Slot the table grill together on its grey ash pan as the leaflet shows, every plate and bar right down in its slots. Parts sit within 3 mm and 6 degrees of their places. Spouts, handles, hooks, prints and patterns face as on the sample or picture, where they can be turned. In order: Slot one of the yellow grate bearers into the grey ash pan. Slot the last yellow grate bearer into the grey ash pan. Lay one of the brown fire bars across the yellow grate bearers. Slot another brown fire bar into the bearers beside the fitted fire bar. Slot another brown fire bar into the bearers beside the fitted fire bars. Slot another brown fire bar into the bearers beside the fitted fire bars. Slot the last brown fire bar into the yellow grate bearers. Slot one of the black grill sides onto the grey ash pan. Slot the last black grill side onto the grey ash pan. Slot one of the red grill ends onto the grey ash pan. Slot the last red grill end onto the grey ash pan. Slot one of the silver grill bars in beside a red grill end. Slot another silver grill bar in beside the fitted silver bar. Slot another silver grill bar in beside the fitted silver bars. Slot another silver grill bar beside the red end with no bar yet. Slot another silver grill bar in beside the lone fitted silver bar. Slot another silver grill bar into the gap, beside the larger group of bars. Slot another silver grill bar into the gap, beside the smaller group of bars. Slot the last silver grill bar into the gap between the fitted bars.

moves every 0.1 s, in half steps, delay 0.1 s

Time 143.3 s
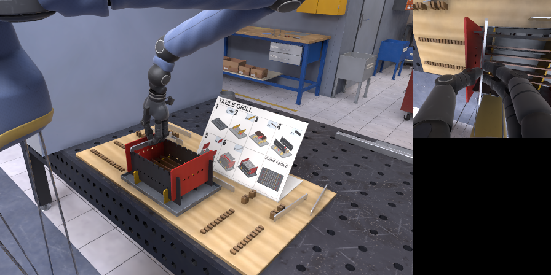C525 R451635524484597516572523434000t500488676i515510678m485510678e544499457

R496504499500498500500
R496508501498498498500
R496510501498498498500
R496512499
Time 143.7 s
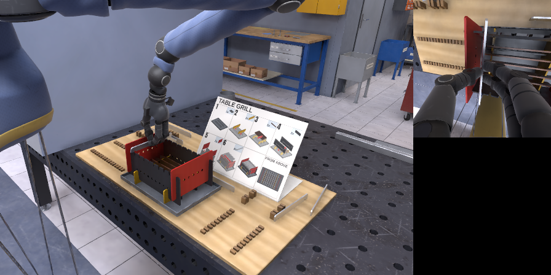C525 R451636524484597516572522435000t500488676i515510678m485510678e544500459

R498514498
R498512498
R498508500
R498506500
